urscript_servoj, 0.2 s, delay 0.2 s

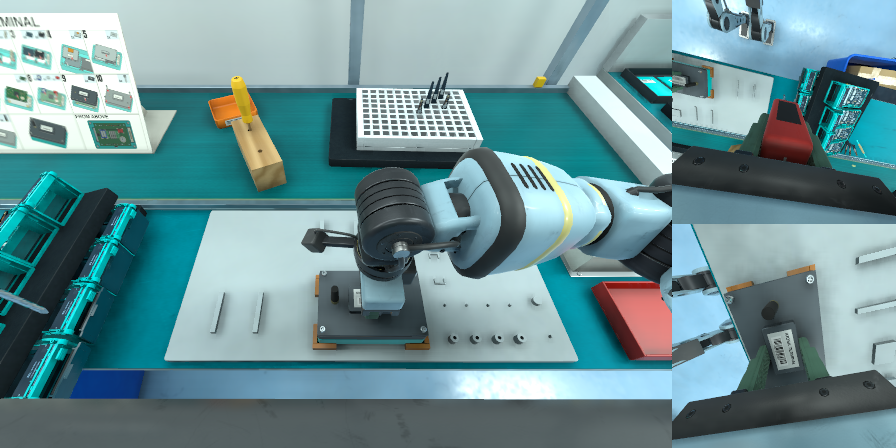R joints 102 25 -86 120 -105 95 4, 374 -54 76, -1 1 -100, 100 0 -1, 41. L joints 148 73 -75 129 -54 115 -114, 310 322 360, -1 -1 -100, 0 100 -1, 42. Torso joints 374. Base. Head 0 54. Camera 199 0 516, 58 0 -81, 0 -100 0
servoj([1.7815, 0.4297, -1.4940, 2.1002, -1.8245, 1.6580, 0.0758]) # right
rq_move(159) # right
servoj([2.5796, 1.2661, -1.3128, 2.2540, -0.9376, 2.0046, -1.9842]) # left
rq_move(158) # left
set_torso([0.374])
set_base([0.000, 0.000, 0.0000])
set_head([0.0010, 0.9479])

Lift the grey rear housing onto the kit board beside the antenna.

servoj([1.7945, 0.4294, -1.4809, 2.1054, -1.8111, 1.6692, 0.0817]) # right
rq_move(181) # right
servoj([2.5813, 1.2646, -1.3118, 2.2523, -0.9354, 2.0062, -1.9830]) # left
rq_move(180) # left
set_base([0.000, 0.000, -0.0002])
